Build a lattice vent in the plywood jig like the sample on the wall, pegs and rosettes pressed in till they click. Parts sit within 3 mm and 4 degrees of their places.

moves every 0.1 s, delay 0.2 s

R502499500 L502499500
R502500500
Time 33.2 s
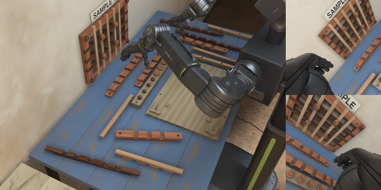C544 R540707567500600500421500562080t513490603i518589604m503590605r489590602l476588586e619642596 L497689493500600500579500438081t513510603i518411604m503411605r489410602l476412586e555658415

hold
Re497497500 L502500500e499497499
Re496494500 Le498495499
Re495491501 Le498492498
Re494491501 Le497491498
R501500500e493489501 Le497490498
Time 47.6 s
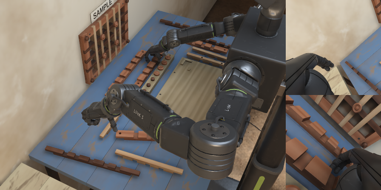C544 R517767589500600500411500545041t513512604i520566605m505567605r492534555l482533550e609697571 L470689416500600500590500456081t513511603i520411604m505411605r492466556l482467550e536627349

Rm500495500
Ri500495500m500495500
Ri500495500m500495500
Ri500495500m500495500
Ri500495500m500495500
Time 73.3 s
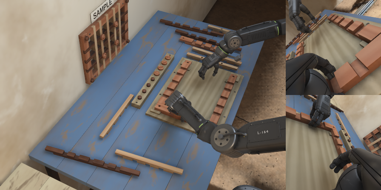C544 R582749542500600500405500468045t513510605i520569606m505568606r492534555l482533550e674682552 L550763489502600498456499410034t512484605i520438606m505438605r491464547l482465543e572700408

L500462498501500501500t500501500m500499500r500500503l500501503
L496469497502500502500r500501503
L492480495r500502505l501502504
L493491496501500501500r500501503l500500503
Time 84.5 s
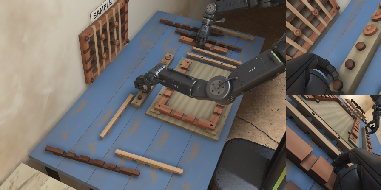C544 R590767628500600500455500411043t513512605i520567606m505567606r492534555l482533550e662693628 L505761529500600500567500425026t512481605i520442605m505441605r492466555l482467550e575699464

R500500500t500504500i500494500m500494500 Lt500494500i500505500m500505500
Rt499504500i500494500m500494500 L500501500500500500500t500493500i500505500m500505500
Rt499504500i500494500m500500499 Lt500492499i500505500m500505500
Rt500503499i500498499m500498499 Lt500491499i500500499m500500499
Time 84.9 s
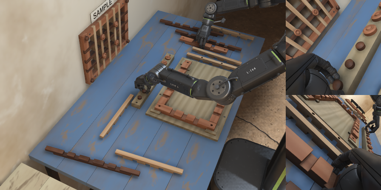C544 R590767628500600500455500411032t513516605i520561606m505561606r492534555l482533550e661693628 L505761528500600500567500425019t512479605i520448606m505447605r492466555l482467550e575699464

Rt501508498i500496498m500496498r500500499l500500499 Lt500493498i500502499m500502499
Rt501512497i499494498m500493498r500500497l501500498 Lt501489497i499504498m500504498r500500499l500500499
Rt501512498 Lt501485495i499507498m499507497r500500497l500500498
Rl501500498
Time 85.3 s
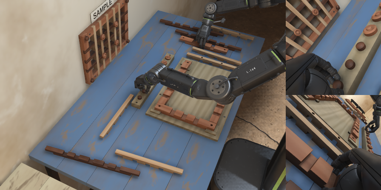C544 R590767628500600500455500411031t513516604i520560605m505560605r492534555l482533550e661693628 L505761529500600500567500425015t512476605i520449605m505448605r492466555l482467550e575698464

R500498499r500500498l500500498 L501500500l501500498
R500494499t501512498r500500498 L501496500t502486496m500506498r500500498l501500498
R501488499r500500498l500500498 L500490499i498507498r500500498
R501479499 L500479499r500500498l500500498
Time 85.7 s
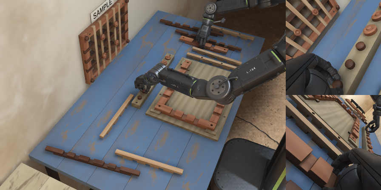C544 R590767628500600500455500411030t513517604i520559605m506559605r492534552l483533547e661693628 L505761529500600500567500425012t512475605i521450605m505450605r492466553l482467548e575698464

R502470499i500494499r500500498l500501498 L503470497
R502458495 L515464492500503500500r500500498l500500498
R502451488 L529463483500506500500
R502452469499500499500r499501498l500501499e514482513 L546472471500511500500
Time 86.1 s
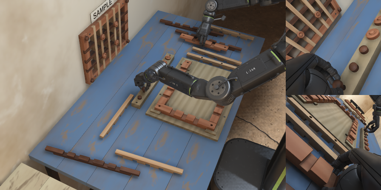C544 R590761628500600500455500411029t513517604i520559605m506559605r492534550l482533545e664690630 L505756529500600500567500425013t512474605i520450605m505449605r492466551l482467546e575697462

R502461449e511487509 L560483462501514499500r500499498l500499499
R503476432498500498500e505495504 L569493457501516499500
R504488424498500497500 L573498455500516498500
R504496421498499497500 L573500456500516499500
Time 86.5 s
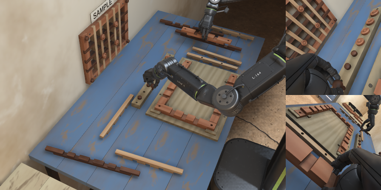C544 R590746620501600500455500411029t513517604i520559605m506559605r492535548l482535544e669685635 L517746521499600500559501419013t512474605i520450605m505449605r492466549l482467544e579695444

R504500421498499497500r500501499l500500499 L571501458500516498500
R504504423497499498500 L565500462500515498500t501487496r499499499l500499499
R504510428497499498500 L556500467500513498500
R503520444 L543500475500510499500
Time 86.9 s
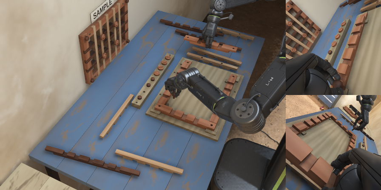C544 R591744594504600499455501410029t513517604i520559605m506559605r491535547l482535543e668686633 L541745506498600500544501410013t512474605i520450605m505449605r492466548l482466544e589687422

R502529463499500499500 L530500482500507499500
R502531481 L517500490
R502525493
R502515499
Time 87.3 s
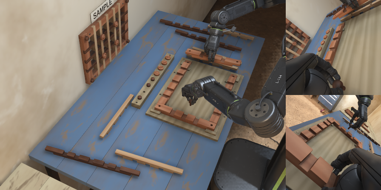C544 R592751573507600497456500410029t513517604i520559605m506559605r491535547l482535542e663695627 L558745496499600500531500405013t512474605i520450605m505449605r491465547l482465543e594674411

L502499500
R501501500
hold
hold
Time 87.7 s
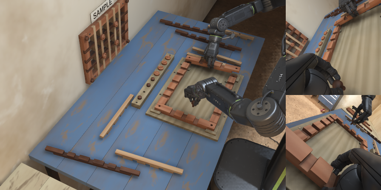C544 R592756572507600497456500410029t513517604i520559605m506559605r491535547l482535542e663696626 L559745495500600500530500405013t512474605i520450605m505449605r491465547l482465543e594674411

hold
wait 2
R501499501 L501500501
hold
hold
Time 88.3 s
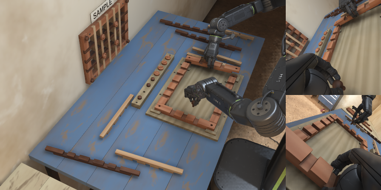C544 R592756572506600497456500410029t513517604i520559605m506559605r491535547l482535542e663696626 L559745495500600500530500405013t512474605i520450605m505449605r491465547l482465543e594674411

hold
R501500500
R501502500
R500504500
R500505500501500500500
R499506500
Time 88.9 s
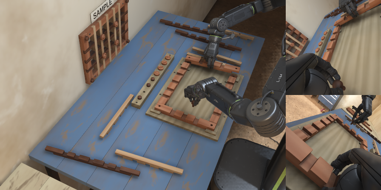C544 R592757572506600497456500410029t513517604i520559605m506559605r491535547l482535542e663697625 L559746496500600500530500405013t512474605i520450605m505449605r491465547l482465543e594674411

R500506500
R499506500
R498504501
R498503501501500501500
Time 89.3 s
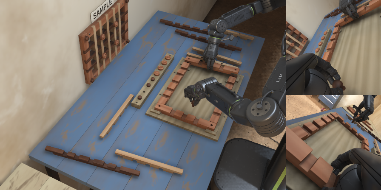C544 R591759572507600498456501410029t513517604i520559605m506559605r491535547l482535542e662697625 L559746496500600500530500405013t512474605i520450605m505449605r491465547l482465543e594674411

R499503501501500502500t502512498m499495499r500501500
R500504500502500503500 Li499508497r500499500
R501505500
R501504498501500503500
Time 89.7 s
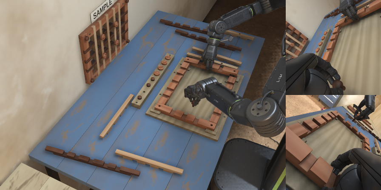C544 R591761572505600498456501410029t514517604i520559605m505560605r491536547l482535542e662698624 L559745496500600500530500405013t512474605i520450605m505449605r491465547l482465543e594674411

R500503496
R499501495
R499501494
R500501496501500501500
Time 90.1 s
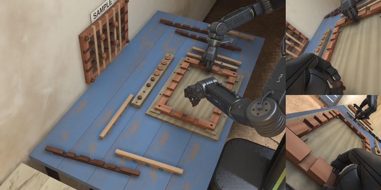C544 R591762572503600500456501410029t514517605i520560605m505559605r492536547l482535542e662699624 L559746496500600500530500405012t512475605i521450605m505449605r491464547l482465543e594674411

R501502498
hold
R502501500
hold
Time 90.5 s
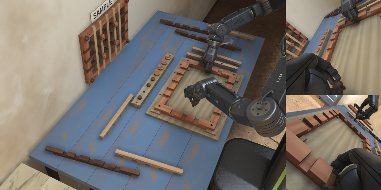C544 R590763571502600501456501410029t514517605i520559605m505559605r492536547l482535542e662699623 L559745496500600500530500405012t512475605i521450605m505449605r491464547l482465543e594674411

hold
R501501500t500509498i499496499m500497499 L509499492
Rt500503500i500499500m500499500 L517499482
R501500500t500499500i500501500m500501500 L529499466t503487497i498508497
R502496500t500499500i500502500m500502500 L537500456
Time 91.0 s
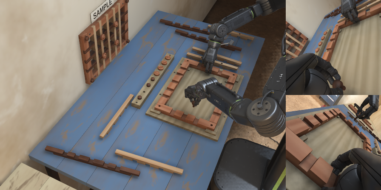C544 R590763571502600501456501410030t513516605i520559605m505559605r492536547l482535542e662699623 L561745493500600500531500405012t512475605i521450605m505449605r491464547l482465543e595671409

R502487501t500498500i500502500m500502500e500492506 L540503454
R502475502t500498500i500503500m500503500 L537507460
R502464510500501501500t500497500i500504500m500504500 L527512474
R502459519499501501500t500499500i500503500r500500501l500500501 L516515486
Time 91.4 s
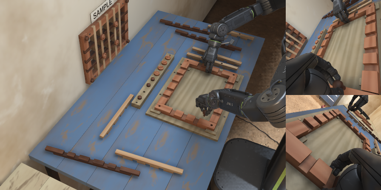C544 R590761571502600501456501410034t513515605i520561605m505561605r492536547l482535542e662699623 L571746480499600500531500405012t513475605i520450605m505450605r491464547l482465543e596656405

R504469533499502501500r500499504l500499503 L508512495
R505483542r500497504l501498505
R505494540t499501500r500498505l500499503
R504498532500501501500r500500503
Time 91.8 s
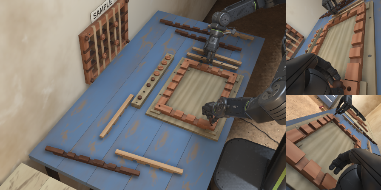C544 R591749578500600500455500411039t513513605i520565605m505565605r492535549l481534544e664693629 L576751475500600501530501405013t513475605i520450605m505450605r491464547l482465543e597652405

R503500518r500500503l500500501
R502500509
Rr500500502
Rr500500502l500500501
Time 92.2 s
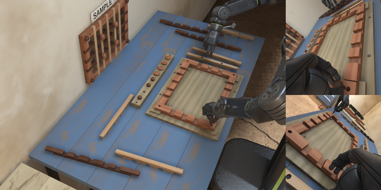C544 R592749588499600500454500411038t512514605i520565605m505565605r492534554l482533547e669689632 L576751475500600500530500405013t513475605i520450605m505450605r491464547l482465543e597652405

Rl500500501
Rl500500501
Rl501500501 L503500499
Rl501500502 L504502499t501486496
L505504499
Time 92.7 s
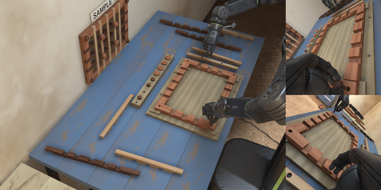C544 R592749588500600500454500411038t512514605i520565605m505565605r492534556l482533549e669689632 L576751475500600500530500405013t513475605i520450605m505450605r491464547l482465543e597652405

L505505499
L504504500
L502503500
L502503500
